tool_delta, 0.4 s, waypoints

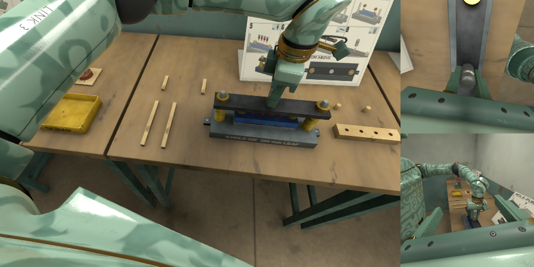R 382 99 177, -91 9 40, 35 -30 89, 110. L 181 347 335, 0 100 0, -30 0 -95, 26. Base. Camera 1330, 0 84 55, 100 0 0

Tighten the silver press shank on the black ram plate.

R500500500 L500500501500500600493 B500500500
